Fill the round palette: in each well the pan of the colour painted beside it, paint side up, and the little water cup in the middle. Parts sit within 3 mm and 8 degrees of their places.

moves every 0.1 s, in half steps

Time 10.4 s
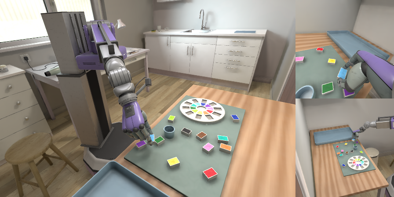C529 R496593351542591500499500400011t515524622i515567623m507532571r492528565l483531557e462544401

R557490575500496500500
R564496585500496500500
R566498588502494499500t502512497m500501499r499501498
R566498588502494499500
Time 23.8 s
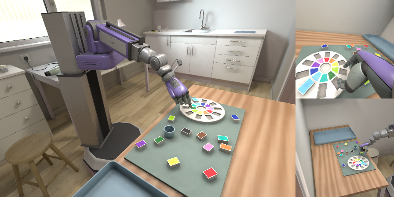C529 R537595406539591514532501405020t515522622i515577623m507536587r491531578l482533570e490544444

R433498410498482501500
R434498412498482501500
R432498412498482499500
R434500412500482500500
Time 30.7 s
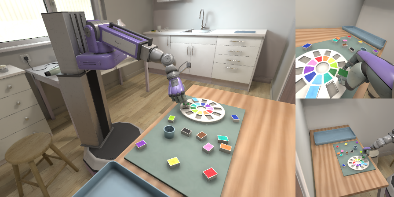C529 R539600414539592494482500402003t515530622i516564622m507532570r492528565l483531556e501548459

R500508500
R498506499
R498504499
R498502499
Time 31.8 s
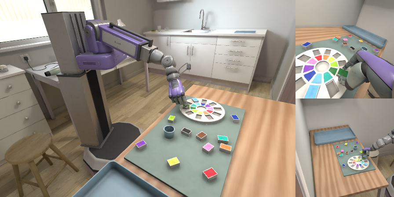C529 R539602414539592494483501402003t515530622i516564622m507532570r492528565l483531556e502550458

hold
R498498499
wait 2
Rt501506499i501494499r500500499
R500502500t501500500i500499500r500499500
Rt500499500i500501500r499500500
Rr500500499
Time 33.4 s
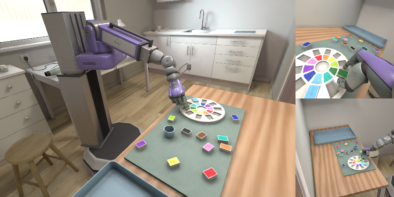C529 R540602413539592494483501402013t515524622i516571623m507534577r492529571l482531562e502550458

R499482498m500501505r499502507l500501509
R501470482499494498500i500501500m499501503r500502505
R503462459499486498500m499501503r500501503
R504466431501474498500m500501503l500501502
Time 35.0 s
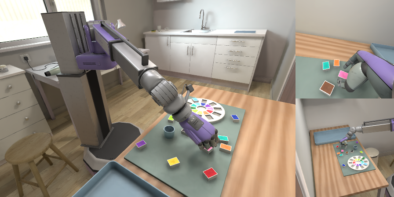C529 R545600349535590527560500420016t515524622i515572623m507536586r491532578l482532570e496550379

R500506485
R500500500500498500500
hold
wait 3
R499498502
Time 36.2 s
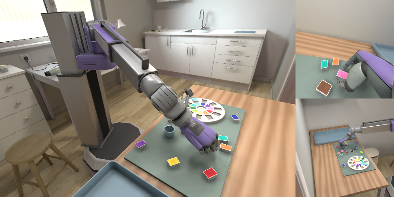C529 R545603348535590528562500421016t515524622i515572623m507536586r491532578l482532570e496553376

R499518502t500502500i500501500
R499510502t500505500i500498500
R499504502i500494500
Rt499505500i500491500
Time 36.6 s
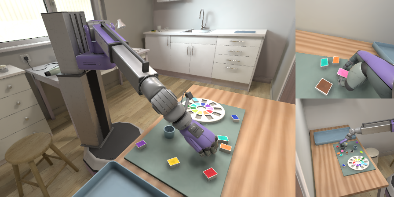C529 R545605348535589528561500421010t516528622i515569623m507536586r491532578l482532570e496555376

Rt499504500i500491499
Rt500504500i500497500
Rt500503499
R499496502t501508497i501495499m500499498r500499497l501500498
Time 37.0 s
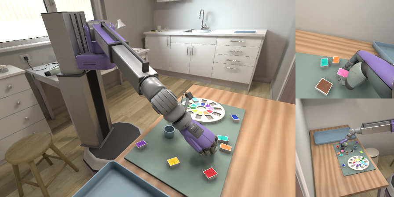C529 R545605348535589528561500421007t515530622i515566623m507536586r491532578l482532570e496556376

R499492502t501511496i501489498m500498496r500499496l502499496
R500484500i502489498m500498496r500499496
R499472502500502500500t501510497i502488498m500498496r500499496l502499496
R505460514500506500500t501511497i502487498m500498496r500499496l501499496
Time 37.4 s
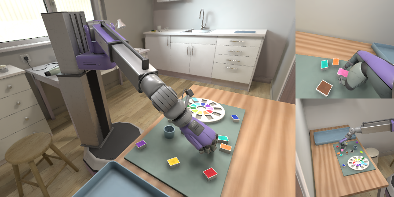C529 R545601348535589527561500420004t515531622i516565623m507534581r492530574l483531565e496553376

R510454523500508500500m500499496r500499496l501499496
R509466519500506500500t501513496i501489498m500499496r500499496l501500496
R502484509m500499496r500499496l501500497
Rm500499496r500499496l501500497
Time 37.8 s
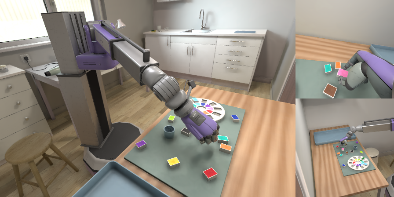C529 R547596351536590526558500418003t515530622i516564622m507533577r492529570l484530561e497548381

Rt502513496m500499496r500499496l500500498
Rm500499496r500500496
R504496509500504500500
R509494521500508500500m500500497r500500496l500501499
R521492545500516500500
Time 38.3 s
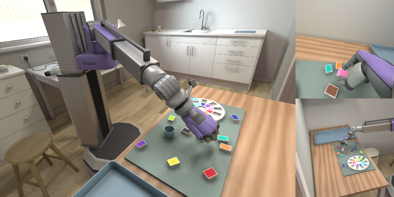C529 R548596353537589525556501417003t515530622i516564622m507532572r492529566l483530558e498547383

R535494571500526500500
R546496593500536500500
R551496605500540500500
R552498607500542500500
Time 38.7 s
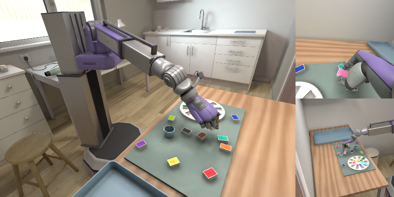C529 R556595369541589517537501407003t515530622i516564622m507532571r492528564l483531557e507546405

R552498607500542500500
R553498605500542500500
R555498606500542500500
R554504601502540499500
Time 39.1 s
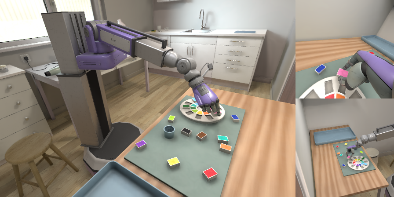C529 R565595387544589506513501401003t515530622i516564622m507532571r492528564l483531557e520546431

R552514601502540499500
R542518582500534500500
R530518560500524500500
R516516533500514500500
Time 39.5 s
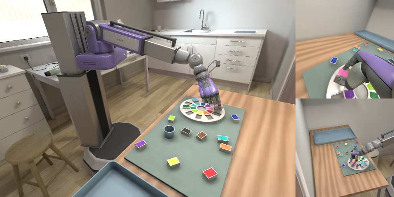C529 R575598405545589495488501401003t515530622i516564622m507532571r492528564l483531557e532549449

R505514514
R499510502
R498506499
R498506499
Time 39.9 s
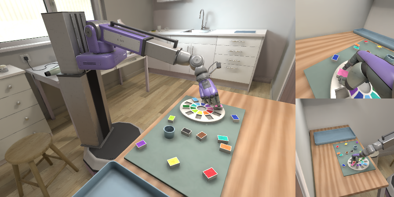C529 R577601408545589493484501401003t515530622i516564622m507532571r492528564l483531557e534551451

R498506499
hold
hold
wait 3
R498500499
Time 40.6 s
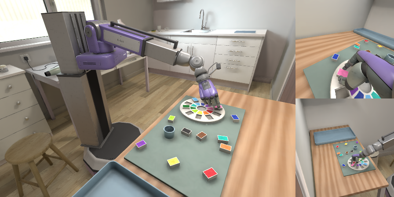C529 R577602408545589494484501401003t515530622i516564622m507532571r492528564l483531557e534552451

hold
hold
R498498499
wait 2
Rt501507498i501495499
R498500499t500501500i500501500r500499500
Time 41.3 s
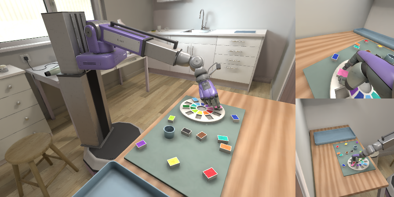C529 R576602408545589494484501401003t515530622i516564622m507532571r492528564l483531557e534552451

Rt500499500r500499500
Rt500499500r500501500
Rt500499500i499500500r500501500
Rt500499500i499501500
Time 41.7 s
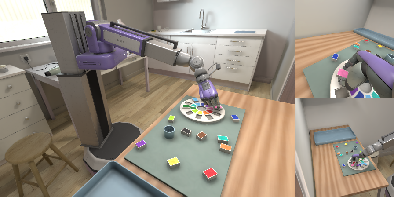C529 R576602408545589494484501401006t515528622i515566623m507532571r492529565l483531557e534552451

Rt500495500i499505501m500500501
Rt500494499i500506500m500500506r499501504l499501504
Rt500496499m500502510r499501506l500500508
Rt500499500m500502508l500501510
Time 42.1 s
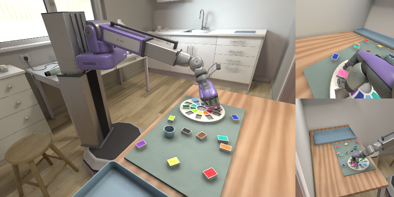C529 R576602408545589494484501401013t515523622i515570623m507532574r492529567l482531559e534552451

Rl500500506
R500494500m500501503r500501503
R501484498m500501503r500501503l500501502
R508474486500498500500t500499500i500501500m500501503r500501503l500501502
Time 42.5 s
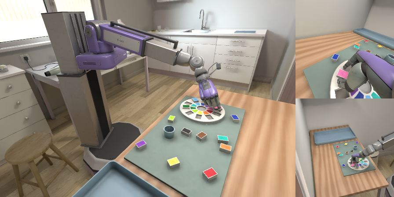C529 R577601408545589494484501401015t515523622i515572623m507534582r491530574l482531566e534551451

R520466464500496500500t500496500i500505500m500501503r500501503l500501502
R534474441500492500500t500495500m499502504l500501502
R547496424498490499500r500500502l500500504
R546512427498488499500
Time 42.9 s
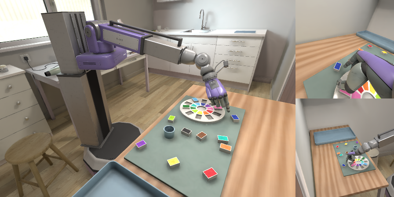C529 R583597398544590496488501401022t515519622i515576623m506536586r491531577l482532569e539548441

R533518445498492499500l500500501
R516512469498496499500l501500501
R506504487
hold
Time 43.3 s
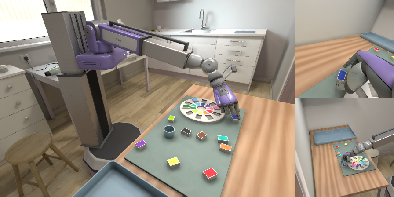C529 R588600390544590497492500400024t515518622i515577623m506536587r491531578l482532571e544551433

R498498499500500500500
hold
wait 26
R498510501
R498520501
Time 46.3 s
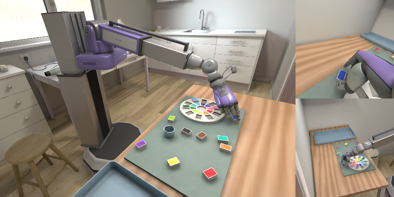C529 R588602390544590497492500400024t515518622i515577623m506536587r491531579l482532571e544552433

R500522500
R500516500t500502500i500490500
R500508500t500506500i500488499
R498504501t500509500
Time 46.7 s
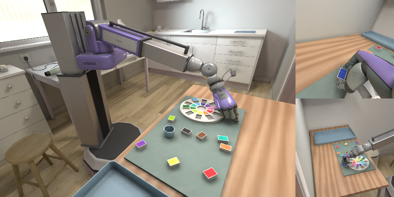C529 R588605390544590497492500400016t515521622i515568623m506536587r491531579l482532571e544555433

Rt500511500
Rt500503499i500496500r500500499l500500499
Rt500506498i501490499m501499497r500499496l501500497
Rt501509496i502485497m501498496l502499496
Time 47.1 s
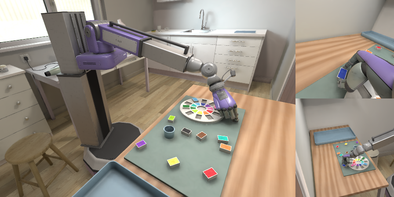C529 R588605390544590497492500400014t515522622i515566623m506536585r492531577l482532569e544555433

R498496499m500498496r500499496l502499496
R498492499t501515496i502486497m500498496r500499496l502499496
R500482500i502488498m500498496r500499496l501499496
R498472501m500499496r500499496l501499496
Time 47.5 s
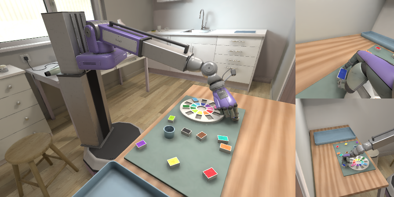C529 R588603390544590497492500400013t515522622i515566623m507533580r492529573l483530563e544554433

R493460513500502500500i502487497m500499496r500499496l501499496
R486454521500506500500t502514497m500499496r500499496l501500497
R489464518m500499496r500499496
Rm500499496r500499496l500501498
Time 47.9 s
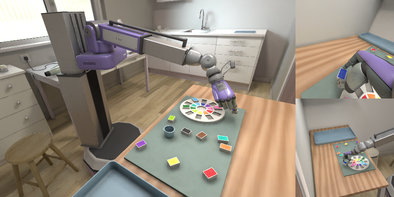C529 R586596393544590495490500401012t515522622i516566623m507533576r492528569l484530560e542548436

Rm500499496r500499496
hold
Rm500500497r500500497l500501499
R494496509500502500500
R487494519500506500500
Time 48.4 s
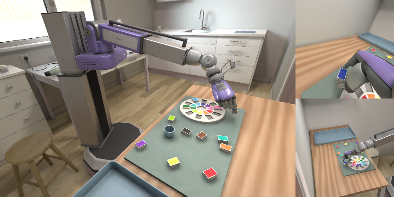C529 R586596393544590495489500401012t515522622i516566623m507532571r492528565l483531557e542548437

R474494543500512500500
R461496568500520500500m500500499r500501498
R448496588500528500500
R443498599499530502500
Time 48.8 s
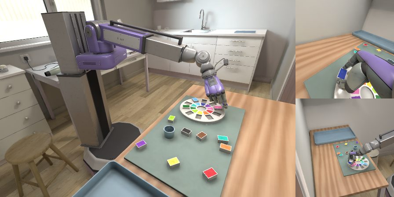C529 R579595405543590490477500403012t515522622i516566623m507532571r492528564l483531556e539547450

R443504599499530502500
R446514595499530502500
R453520583499526502500
R466520559501518502500
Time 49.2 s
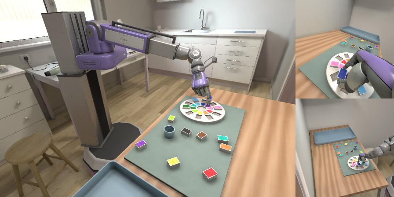C529 R570597421540590482460499408012t515522622i516566623m507532570r492529564l483531556e534549468

R479516534502510501500
R490512514
R498510501
R501508498
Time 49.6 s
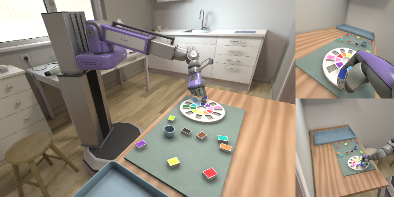C529 R566600427539590479454499411012t515522622i516566623m507532570r492529564l483531556e533551472

R498506499
R498504499
R498502499
hold
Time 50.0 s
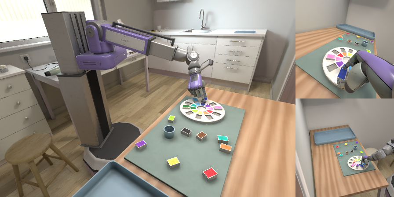C529 R566602427539590480455499411012t515522622i516566623m507532570r492529564l483531556e533552472

hold
R498500499t501511498i501490498
R498502499t500504499i500497499
Rt500499500i500501500r500500501
Rr500500501
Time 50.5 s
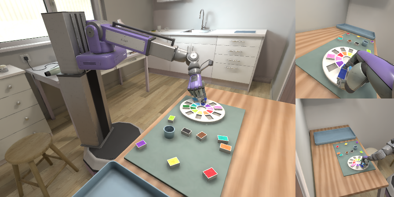C529 R566602427539590480455499411013t515522622i515567623m507532570r492529564l483531556e533552472

Rt500499500r500500499
Rt500499500i500501500r500500499
Rt500497500i500503500
Rt500494500i500508500m500500503r500500503l500499504
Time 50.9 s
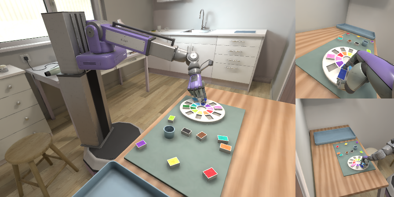C529 R566602427539590480455500411017t515519622i515570623m507532570r492529565l483531557e533552472

Rt500495500m500501507r499501506l499500504
Rt500498500m500500509l499500509
Ri500502500m500503510l500500505
R498492499t500501500r500502507l500501505
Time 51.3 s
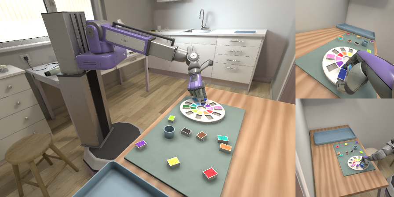C529 R566602427539590480455500411024t515516622i515576623m507534581r492530572l482531564e533552472

R497482497t500502500i500501500m500503506r500502506l500502504
R482470489r500501503l500502504
R464462474m499501503r500501502l500501505
R439464457501500502500m499501502
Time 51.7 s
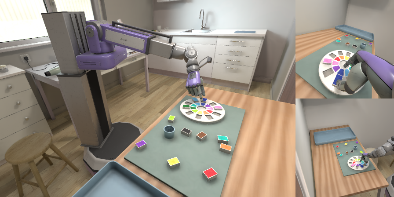C529 R561597424539590480455499411024t515518622i515577623m506536586r492531577l482533569e530548470

R420478444l500500501
R406490434501500502500l500500501
R402498433501500504500
R402498433501500504500
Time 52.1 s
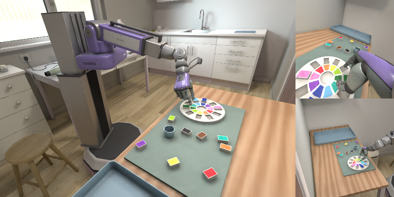C529 R546595413537591481455500411024t515518622i516577623m506536586r492532578l482532570e515545460

R402500433501500502500
R404506431501500502500
R408518434501500504500
R424524445501500504500
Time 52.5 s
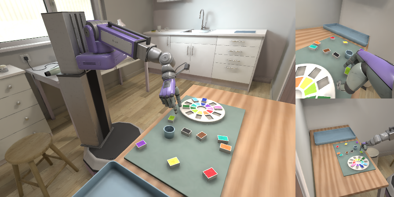C529 R525597398535592483456500410024t515518622i516577623m506536586r492532578l482532570e499545450

R442524460
R466516479
R486506492
hold
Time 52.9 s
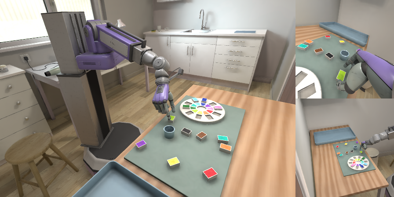C529 R519600393534592483456500410024t515518622i516577623m506536586r492532578l482532570e493548445

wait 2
R500500500
hold
R500500500
R500500500
hold
R500500500
hold
R500500500
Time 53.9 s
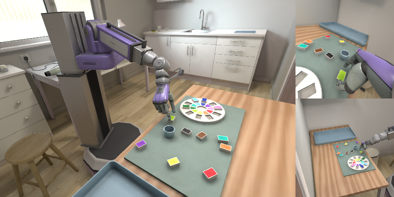C529 R519600393534592483455500410024t515518622i516577623m506536586r492532578l482532570e494548445

R500510500
R500518500
R498522499
R498516499t500501500i500498500
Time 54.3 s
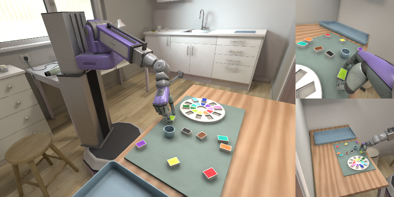C529 R519604393534592483455500410024t515518622i516577623m506536586r492532578l482532570e494551445

R500510500t500505500i500495500
R499504502t500508500i500491500
R499502502t500510500i500490500
Rt500501500i499500500
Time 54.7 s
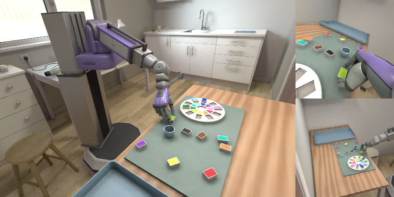C529 R519605393534592483455500410014t515524622i515570623m506536586r492532578l482532570e494552445

Rt500505498i500496499m500499498r500499498l501500499
Rt501509497i501491498m501498496r500499496l501499496
R500496500t501511497i502489498l502499496
R500492500t501511497i502489498m500498496r500499496l502499496
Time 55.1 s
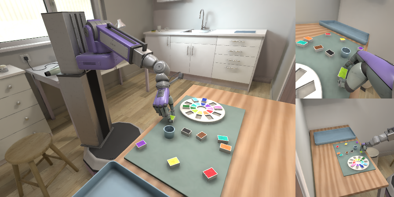C529 R519605393534592483455500410012t515525621i516569623m507535583r492531575l483531567e494552445

R498484499m500498496r500499496l502500496
R500474500m500498496r500499496l501499496
R505460503500506500500m500499496r500499496l501499496
R513454506500510500500m500499496r500499496l500499496
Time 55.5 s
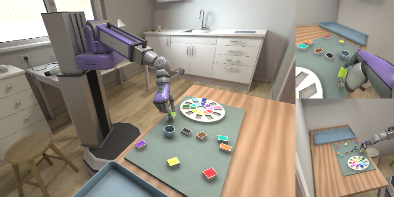C529 R519600394534592482454500411011t515525621i516569623m507533579r492530571l484530562e494548445

R509466504m500499496r500499496
Rt501510498m500499496r500499496l500500498
Rm500499496r500499496l501501498
hold
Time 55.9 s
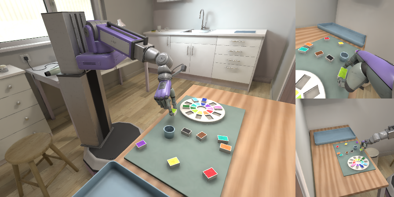C529 R521596394533592481451500413010t515525622i516569623m507531573r492528566l484531558e496545446

Rm500500497r500500497l500501499
R503498503500504500500
R509496504500508500500
R521494508500516500500m500501498r499501498
R532496513500526500500
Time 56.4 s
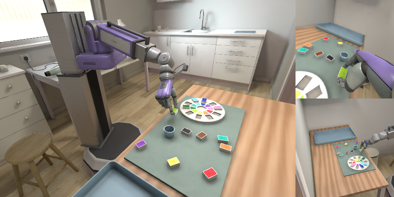C529 R522595395532593480447500415011t515525622i516569623m507532571r492529565l483531557e500544446

R541498517500534500500
R546498521502536501500
R548500521502538501500
R549500519502538501500
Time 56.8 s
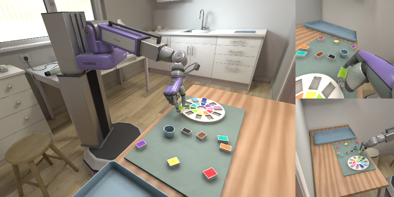C529 R531595398526593473428500431011t515525622i516569623m507532570r492529564l483531557e515545448

R549506519500538500500
R547514519500536500500
R539520517500530500500
R526520511502522501500
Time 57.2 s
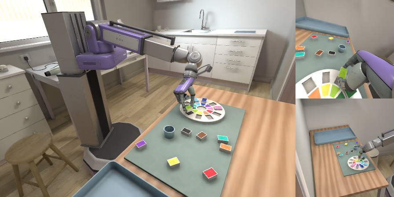C529 R540598402519593467413500450011t515525622i516569623m507532570r492529564l483531557e532547448

R513516506502512501500
R506512502
R500510500
R498506499
